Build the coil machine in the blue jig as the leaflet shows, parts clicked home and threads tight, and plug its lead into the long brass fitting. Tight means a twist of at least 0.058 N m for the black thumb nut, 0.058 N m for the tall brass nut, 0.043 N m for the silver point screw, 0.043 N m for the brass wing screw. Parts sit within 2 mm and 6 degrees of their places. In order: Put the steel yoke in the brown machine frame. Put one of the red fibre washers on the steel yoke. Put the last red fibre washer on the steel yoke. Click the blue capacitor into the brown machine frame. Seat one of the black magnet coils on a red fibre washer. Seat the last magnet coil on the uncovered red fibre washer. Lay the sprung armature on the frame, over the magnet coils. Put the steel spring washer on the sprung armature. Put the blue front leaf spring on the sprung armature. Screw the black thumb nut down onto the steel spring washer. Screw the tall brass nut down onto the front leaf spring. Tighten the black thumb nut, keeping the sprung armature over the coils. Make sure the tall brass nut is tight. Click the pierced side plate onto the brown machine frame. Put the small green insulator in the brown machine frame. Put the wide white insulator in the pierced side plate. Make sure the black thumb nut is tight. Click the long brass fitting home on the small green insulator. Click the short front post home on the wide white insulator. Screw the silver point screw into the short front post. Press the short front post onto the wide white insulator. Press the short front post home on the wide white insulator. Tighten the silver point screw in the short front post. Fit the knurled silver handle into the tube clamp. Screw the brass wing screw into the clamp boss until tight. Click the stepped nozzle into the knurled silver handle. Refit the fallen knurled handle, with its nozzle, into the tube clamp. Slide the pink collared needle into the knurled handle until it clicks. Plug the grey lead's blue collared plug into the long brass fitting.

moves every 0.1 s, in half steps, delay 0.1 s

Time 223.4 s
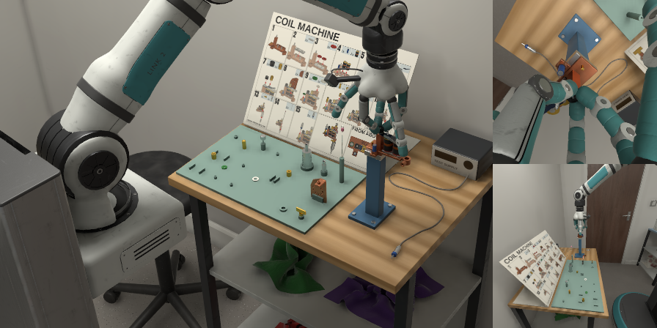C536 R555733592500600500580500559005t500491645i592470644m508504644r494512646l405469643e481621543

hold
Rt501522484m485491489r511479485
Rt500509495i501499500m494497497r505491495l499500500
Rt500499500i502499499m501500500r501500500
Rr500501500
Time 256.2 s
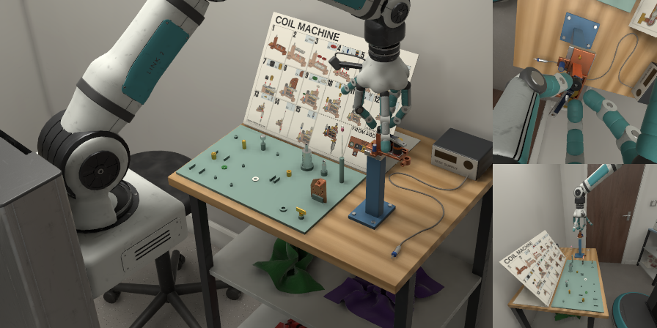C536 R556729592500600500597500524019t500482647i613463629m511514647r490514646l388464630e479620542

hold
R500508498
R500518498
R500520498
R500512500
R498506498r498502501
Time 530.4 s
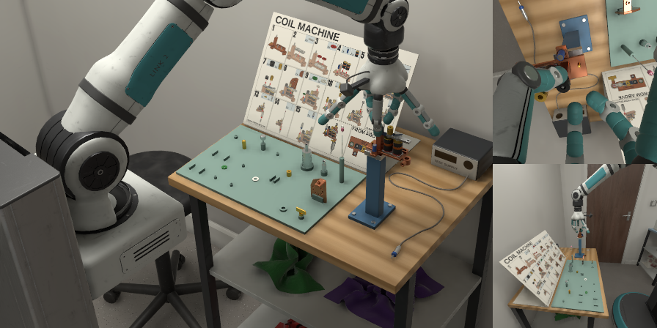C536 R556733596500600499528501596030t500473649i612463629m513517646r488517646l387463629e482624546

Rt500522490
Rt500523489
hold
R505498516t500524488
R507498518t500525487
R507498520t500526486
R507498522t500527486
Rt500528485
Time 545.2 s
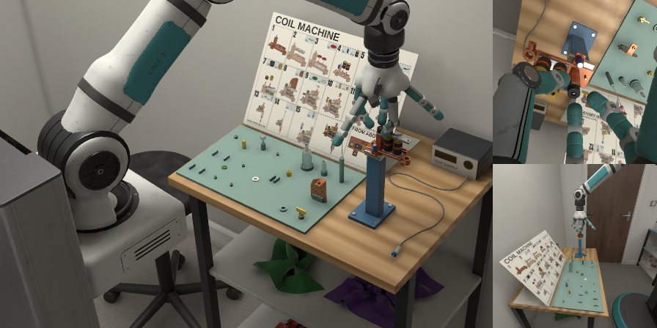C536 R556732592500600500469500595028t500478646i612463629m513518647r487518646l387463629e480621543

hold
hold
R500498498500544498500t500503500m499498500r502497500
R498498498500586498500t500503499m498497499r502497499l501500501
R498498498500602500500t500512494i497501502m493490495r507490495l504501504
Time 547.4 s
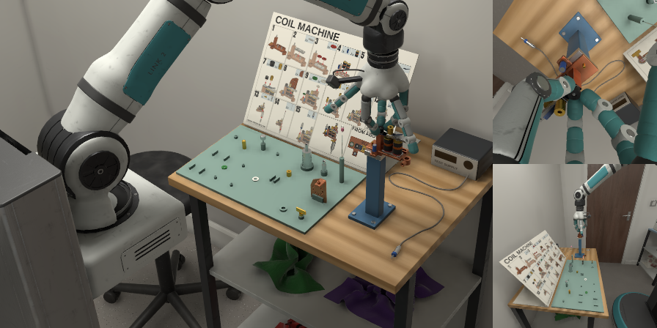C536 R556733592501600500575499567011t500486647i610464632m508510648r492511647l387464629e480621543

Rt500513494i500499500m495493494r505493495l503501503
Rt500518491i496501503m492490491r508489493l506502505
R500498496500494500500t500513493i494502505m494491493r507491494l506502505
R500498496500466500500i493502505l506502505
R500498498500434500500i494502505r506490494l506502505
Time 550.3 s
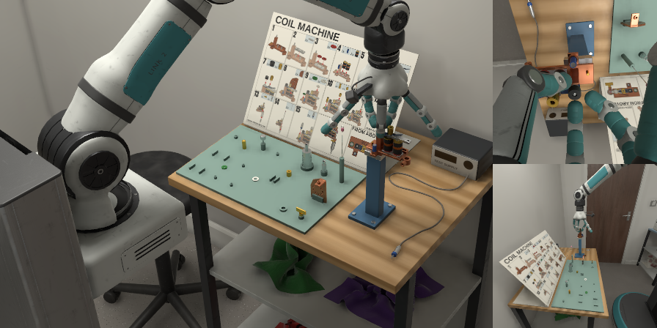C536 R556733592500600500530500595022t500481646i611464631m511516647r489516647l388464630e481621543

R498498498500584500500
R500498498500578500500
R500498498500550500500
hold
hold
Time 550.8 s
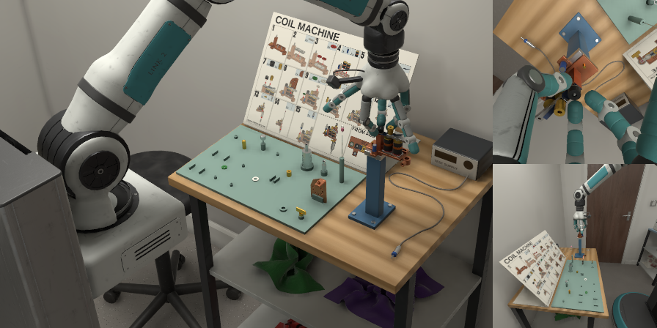C536 R556733592500600500575500567022t500481646i612464629m511516647r489516647l387464629e481621543

hold
Rt500503500m497496500r502497500
Rt500505500m496495500r503495500
hold
Rt500505500m496495499r503495499
Rt500505500m496495499r503495499
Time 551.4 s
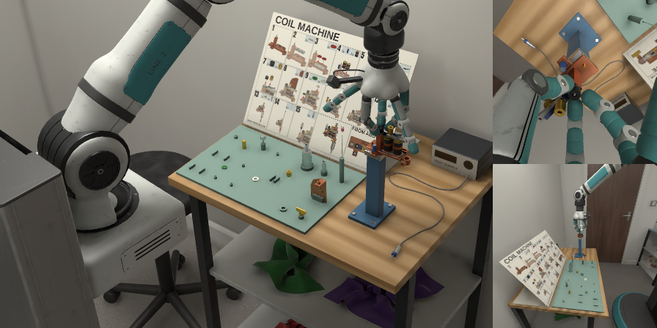C536 R556733592500600500574500567013t500486646i612464629m508511647r492512647l387464629e481621543

Rt500501500m498497499r501499499
Rt500504497i499500501m497496497r503496497l501500500
Rt500509494i494502505m495493494r506492494l504501503
Rt500513492m493490492r508490493l506502505
Ri494502505l506502505
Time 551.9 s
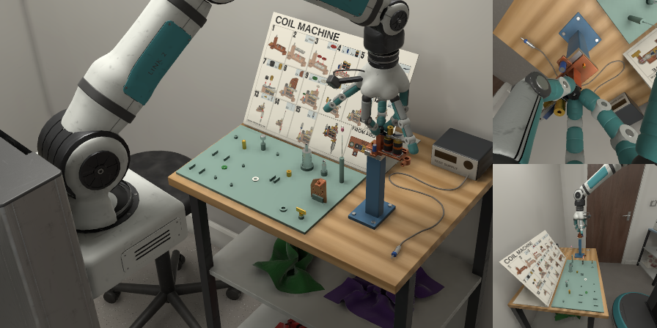C536 R556733592500600500574500567009t500487646i611464631m507510647r492510647l389464631e481621543

R498498498500482500500i494502505l506502505
R498496498500448500500i494502505m493491494l506502505
R498496498500424500500i494502504l506502504
R498498498500416500500i494502504l506502504
R500498498502416500500i493502504l507502504
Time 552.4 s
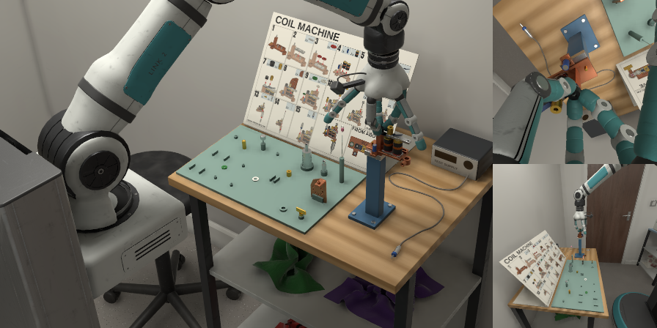C536 R556733592500600500542500591008t500488646i601467639m507509646r492510646l399467639e481621543

R500498498502416500500i493502504l507502504
R500496498500434500500i493502504l507502504
R500496498500468500500i494502503l507502504
R498498498500492498500
hold
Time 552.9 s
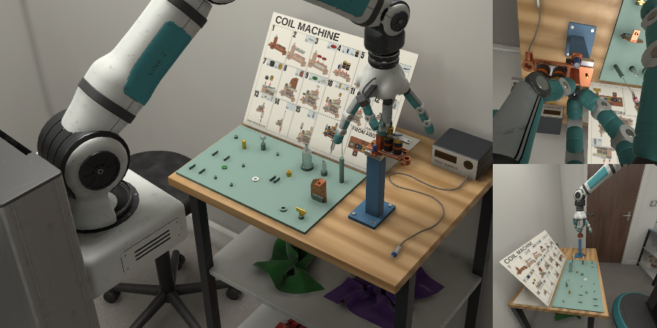C536 R556733592500600501490499599008t500488646i591470644m507509646r493510646l409470644e480621543

R500498498500500500500
R500498498
hold
Rt500506497m496495497r504495497
Rt500501500m499500500r500499500
Rt500499500m500501500r500501500
Rm500501500r500501500
Rt500499499m501501499r500501499
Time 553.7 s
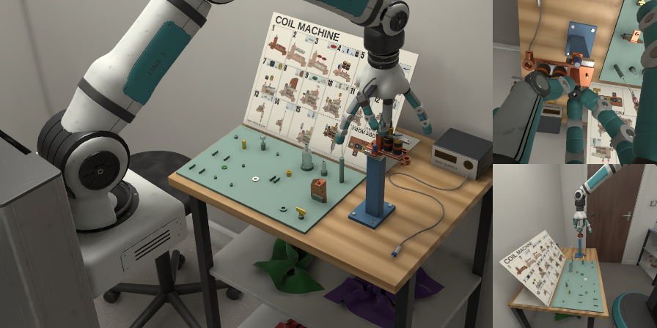C536 R556733592500600501490500599012t500486647i590471645m508511647r492511647l410471645e481621543

Rr499501499
Rt500495499i502500499m503504499r497504499l498499499
Rt500495500i511496493m503504500r497504500l488496493
Rt500496501i516495491l487496492
Rt500499501i515495490l487496492
R498498498500520500500i512496491l488496491
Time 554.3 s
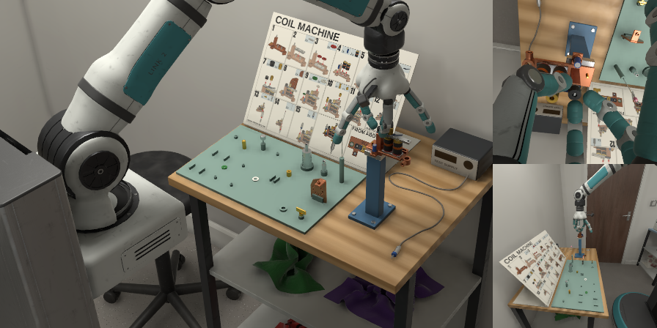C536 R556733592500600501490500599021t500481646i603467638m511515646r489515646l400467639e481621543

R498498498500552500500i504498496l490497492
R498498498500576500500i508497493l493498494
R500498498500584500500i506498495l496499496
R500498498500584500500
R500498498500584500500
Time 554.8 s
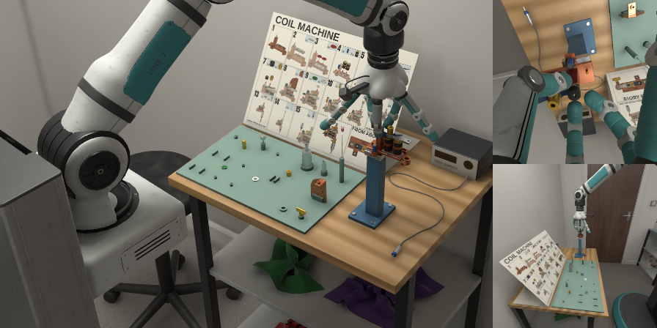C536 R556733592500600500545500589022t500481647i611464631m511515647r489515646l389464630e481621543

R498498498500566500500l499499499
R498498498500532500500
hold
hold
Rt500502500m499499500r501499500
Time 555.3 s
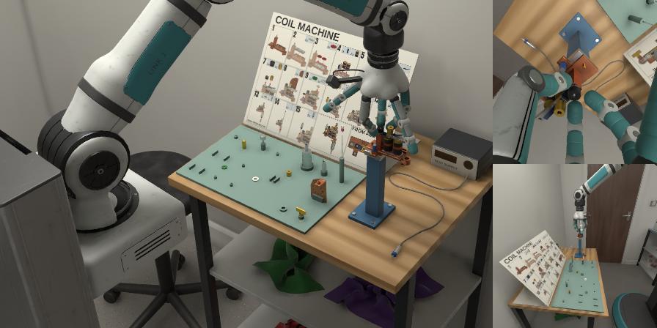C536 R556733592500600500575500567022t500481647i613463629m511515647r489515646l387463629e480621543

Rt500505500m497496500r502497500
Rt500505500
Rt500505500m497496500r503496500
Rt500505500m497496500r503496500
Rm497496500r503496500
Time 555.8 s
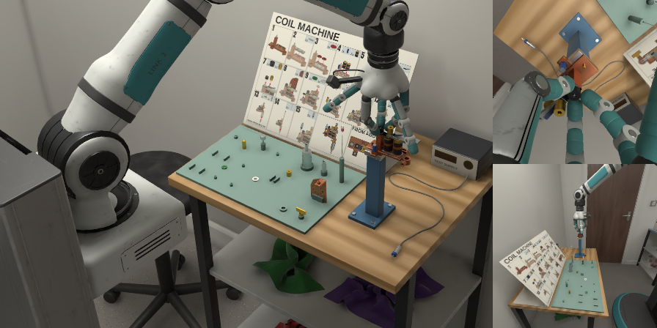C536 R556733592500600500574500567012t500487647i613463629m508511647r492512647l387463629e480621543

Rt500500499m499499500r502498500
Rt500506496i499501501m497496496r503496497l501501501
Rt500511494i496502504m494493494r505493495l505502505
Rt500515492i494502505m492490493r507491493l506502505
R500498498500496500500i494502505l506502505
R500498498502466500500t500513492i494502505l506502505
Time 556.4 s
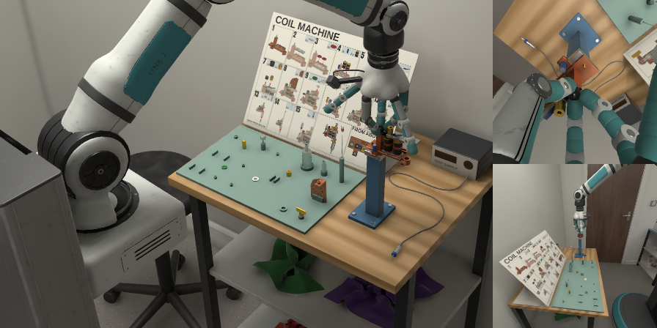C536 R556733592500600500574500567008t500489647i608465633m508510647r492510646l392465633e481621543

R500498498502436500500i494502505l506502505
R500496498500420500500i494502505l506502504
R500498498500416498500i494502504l506502504
R500498500500416498500i497501502l506502504
R500496498500424500500l507502504
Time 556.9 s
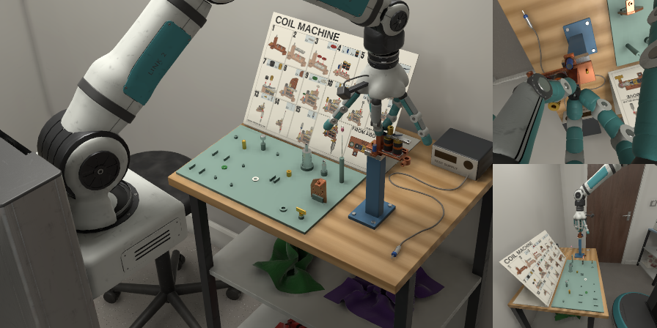C536 R556733592500600500521499598008t500489646i599468640m507509647r492510646l401468640e480621543

R500498500500452500500i497501502m493491493
R500498500500482500500
Rl504502502
hold
Rt500510494m495493495r505494495l503501501
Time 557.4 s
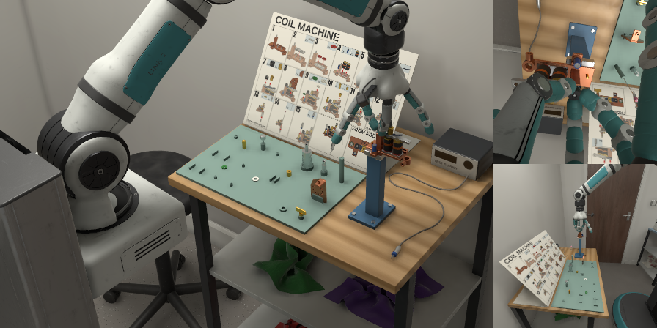C536 R556733592500600500491500600008t500488647i596469642m507509646r492510646l409471644e481621543

Rt500503499m498498499r502498499l499499500
Rt500499500i501500500m500501500r500501500l497499499
hold
Rm500501500r499501500
Rt500500499i500500499m500501500
Rt500498499i500500499m502503500r498503500
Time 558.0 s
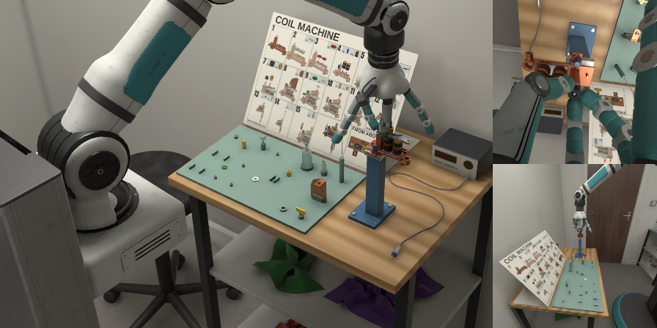C536 R556733592500600500492500600012t500486647i596469643m508511647r491511646l406470643e481621543

Rt500495499i502499498m503504499r497504500l494498496
Rt500494499i512496491l489496493
Rt500497500i513496491m502503500l488496492
R498498496500506500500i518494486l489496491
R498498496500534500500l492497493
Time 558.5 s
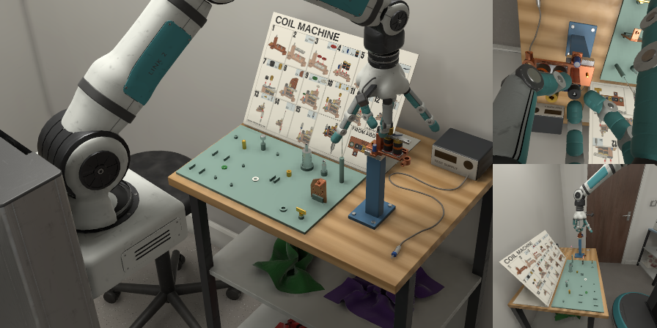C536 R556733592500600500492500600022t500480646i601468640m511515646r489515646l396466637e481621543

R498498498500564500500i508497493l493498494
R500498498500580500500i506498494
R500498498500584500500i504499496
R498498498502584500500l499500499
R498498498502576500500i502499498
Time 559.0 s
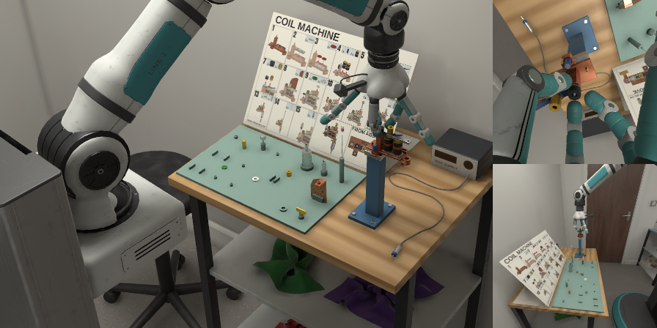C536 R556733592500600500552500585022t500481646i609465633m511515646r489515646l388464630e481621543

R500498498500548500500
R500498498
R498498498500502500500i504499496
hold
Rt500501500m499499500r501499500
Rt500504500m497497500r503497500
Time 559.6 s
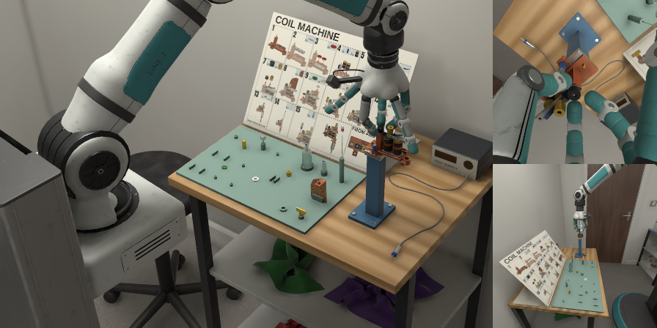C536 R556733592500600500575500567022t500481646i609465633m511515646r489515646l387464629e480621543

Rt500504500i504498496
Rt500504500m497496500r503496500
Rt500504500m497496500r503496500
Rt500504500m497496500r503496500
Rm497496500r500499500
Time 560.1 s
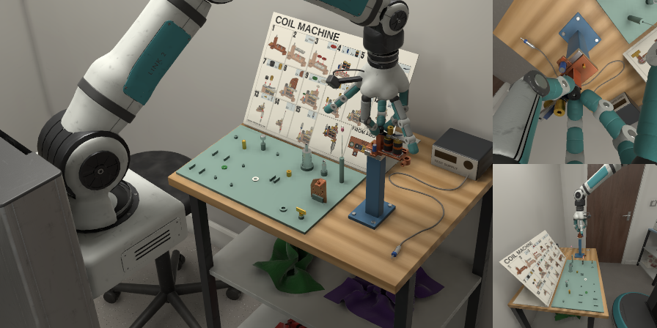C536 R556733592500600500574500567012t500486647i610464632m508511647r492511647l387464629e480621543

Rt500503498m498498498r502497498
Rt500507495i500501500m496494495r505493495l504501504
Rt500511493i497501503m494492493r507491493l506502505
R500498498500496500500t500508495i494502505m495494495r506493495l506502505
R500498498500466500500i494502505l506502505
R498498498500434500500i494502504l506502505
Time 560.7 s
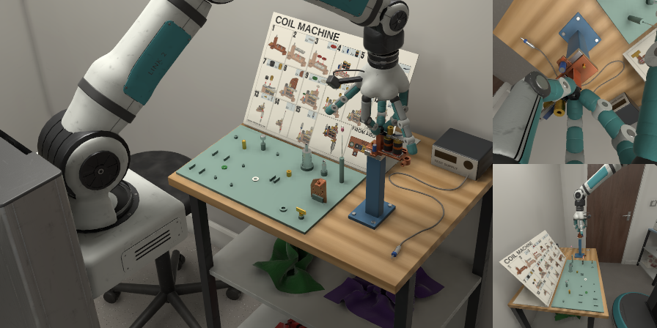C536 R556733592500600500572500570009t500487646i606466636m507510646r493510646l393465634e481621543

R498498498500420500500t500509495i495501503m495494496r506493495l506502505
R500498498500418500500t500510494i496501502m495493495l506502504
R500498498500418500500t500511494i494502504m494492495r508491494l506502504
R500496498502422500500i493502504
R500496498502450500500i494502504l505501503
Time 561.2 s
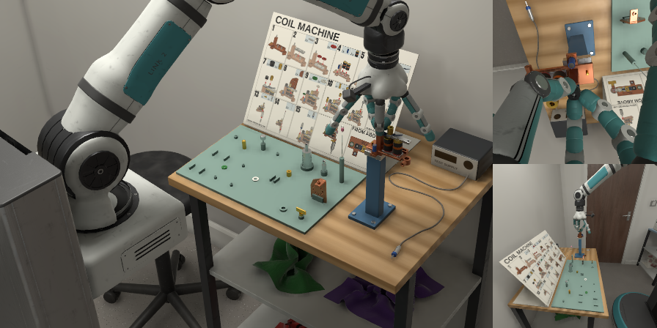C536 R556733592500600500507500600008t500488646i598468641m507509646r492510646l401468641e481621543

Rt500512493l504501502
Ri497501501
Ri499501500m493492494l503501501
Rt500509495m495494495r506494495
Rt500503499i502499500m498498499r502498499l499500500
Rt500499500m500501500r499500500
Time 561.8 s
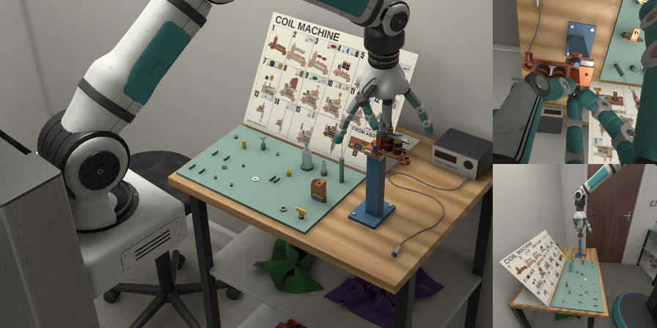C536 R556733592500600501492499600009t500487646i593470644m507510646r492510647l407470643e481621543

Rm500501500r500501500
Rt500499499i499500500m501501499r500501499
Ri502500499r500501499
Rt500497500m502502500r498502500
Rt500496500i502500499m502503500r497503500
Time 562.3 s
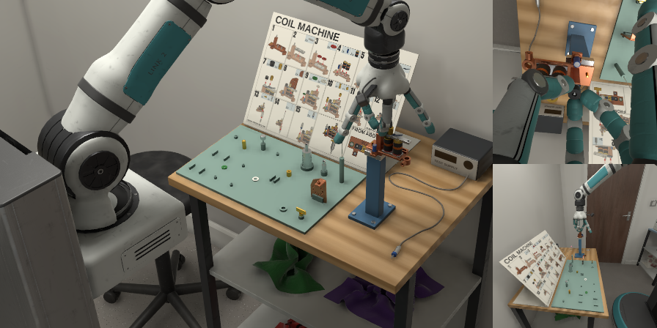C536 R556733592500600501492499600013t500485646i594470644m509511646r492511646l405469643e481621543

Rt500497500i503499498r497503500l498499498
Ri506498496m502503500r498503500l491497494
Ri513495490m501502501l486495490
Rt500499501i512496491
Rl491497492
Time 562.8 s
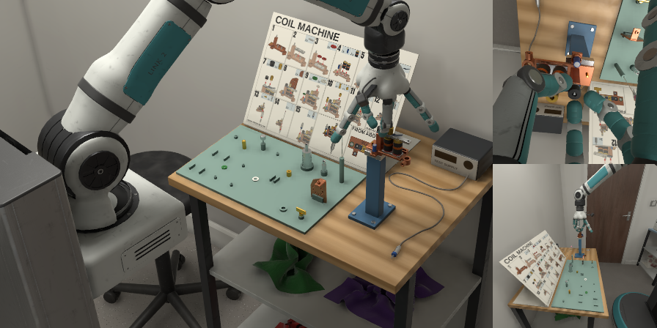C536 R556733592500600501492499600021t500482646i602466638m511515647r489515646l394465635e481621543

Ri506498495l494498495
hold
Rt500502500i508498493m499498500r501499500l497499497
Rt500506500m497496500r503497501
Ri506498494m497495500
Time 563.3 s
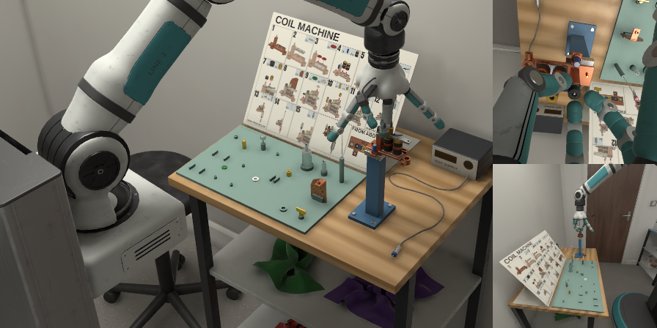C536 R556733592500600501492499600021t500482647i608465634m511515647r489515646l388463630e481621543

Rt500506500m497495500r503496500
Rt500506499m496495499r504495499
Rt500501499m496495499r504495499
Rt500500499m499499499r502497500
Rt500507496i503499497m496495496r503496497l501501501
Rt500513493i501500500m494492494r505493494l504501504
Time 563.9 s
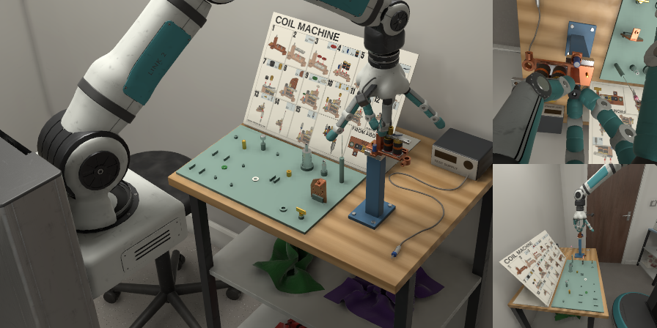C536 R556733592500600501492499600010t500486647i609465633m508510647r493510648l387463629e481621543

Rt500517491i497501502m492490492r507491492l506502505
R498498498500504500500t500515492i495502504m492490493l506502505
R498498498500532500500i494502505l506502505
R498498498500564500500i494502505l506502505
R498498498500580500500i494502504l506502504
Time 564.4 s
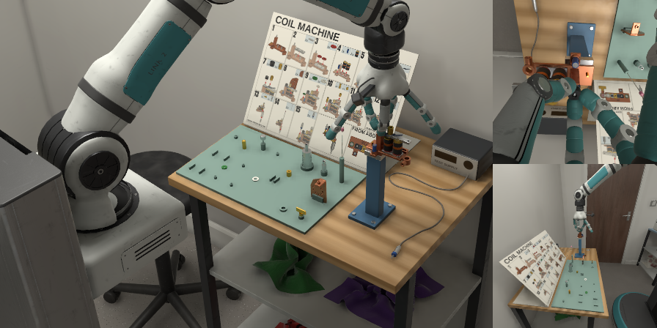C536 R556733592500600501515499599008t500488647i603467638m507510647r492510646l395466636e481621543

R498498500500582500500i497501502l506502504
R500498500500582500500i499500501l506502504
R500498498500576500500i497501502l507502504
R498498498500548500500
Ri498501501l507502504
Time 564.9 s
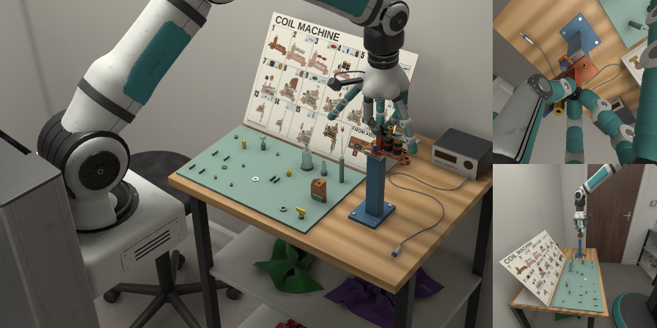C536 R556733592500600500573500569008t500488647i598468641m507510647r492510646l405469642e480621543

Ri499500501r508491493l506502503
Ri499500501
Rt500510494m494492495r506493495l502501501
Rt500503498i499500500m498497498r502497498l498500499
Rt500499500i502500499m501500500r499500500l497499499
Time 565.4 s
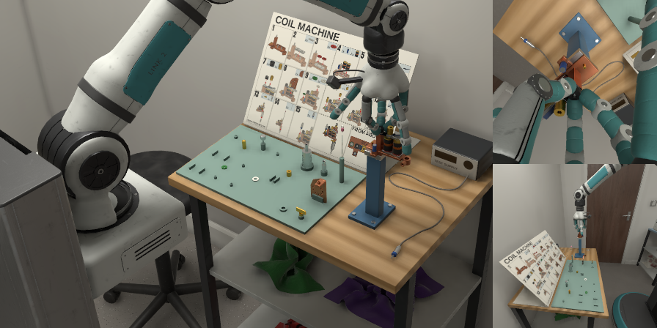C536 R556733592500600500573500568009t500488647i596469643m507510647r492510647l410471645e480621543

Ri504499498
Rt500499500i504499498m501501500r500501500
Rr500501500
Rt500497499i499500501m502503499r499503499
R500498498t500494499i502499498m503505499r497505499l494498496
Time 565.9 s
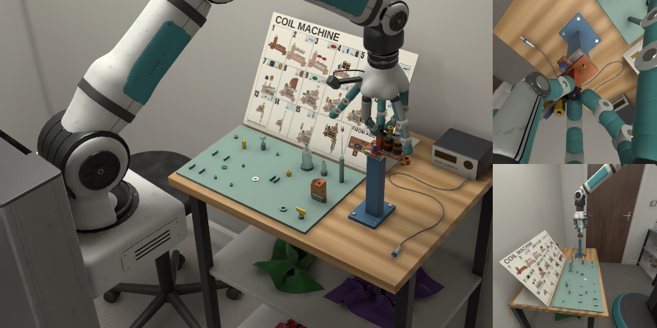C536 R556733592500600500573500568013t500486647i598468641m508511647r491512647l407470644e480621543

Rt500495500i507498495m503504500l488496492
Ri513496490r498502500l487496492
R500498498500496500500i511496491l487496490
R498498498500468500500i508497493r500500501l491497493
R498498498500436500500
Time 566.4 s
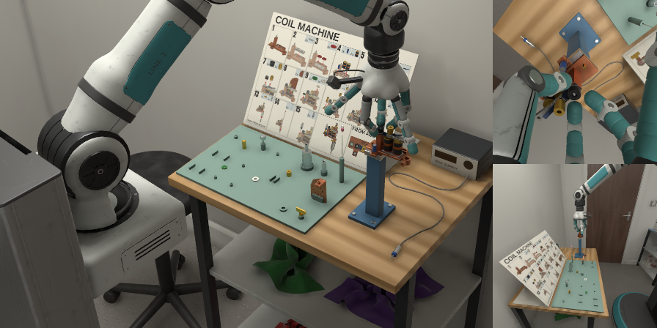C536 R556733592500600500567500575023t500481647i609465633m511515647r488516646l392465634e481621543

R500498498500420500500i504499496
R500498498500418500500l497499497
R500498498500418500500
R498498498502424500500
R498498498502452500500i502499498l497499497
